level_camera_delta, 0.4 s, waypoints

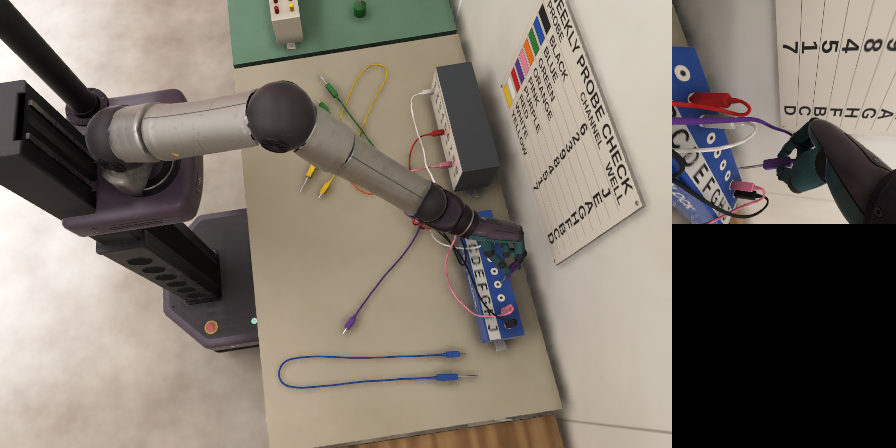R 303 1001 250, 37 61 -70, 92 -18 33, 0, tips 9 36 123, 16 57 125, 7 45 63, -10 43 56, -22 42 51. Base. Camera 1168, -5 94 33, 100 5 0

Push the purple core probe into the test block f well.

R490519490516500482499t508524491i504475488m500500500r500500500l501500501 B500500500
